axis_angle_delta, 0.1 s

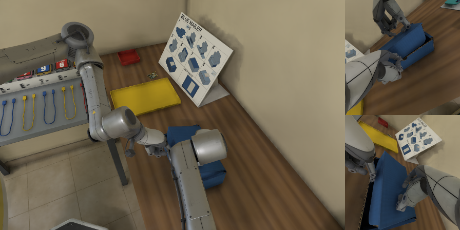R 672 -70 110, 0 0 -100, 62 78 0, 13, tips 17 31 121, 18 72 124, 7 47 81, -11 44 72. L 539 20 72, -13 2 -99, -98 15 13, 0, tips 27 -85 101, 32 -116 132, 5 -44 70, -11 -41 63. Base. Camera 372 -407 795, 34 59 -74, 86 -50 -1

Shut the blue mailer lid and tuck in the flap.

right position: -0.1 -0.1 -0.5; rotation: 0.55 0.57 -0.61 0.2; gripper: 1.6; thumb: -0.1 -0.3 0.2; index: 0.0 0.0 0.0; middle: 0.0 0.0 0.0; ring: 0.0 -0.1 0.0
left position: 0.0 0.0 -0.1; rotation: -0.09 -0.99 -0.04 1.0; thumb: 0.0 0.0 0.0; index: -0.1 -0.3 -0.1; middle: 0.0 0.0 -0.1; ring: 0.0 0.0 0.0
base: 0.0 0.0 0.0
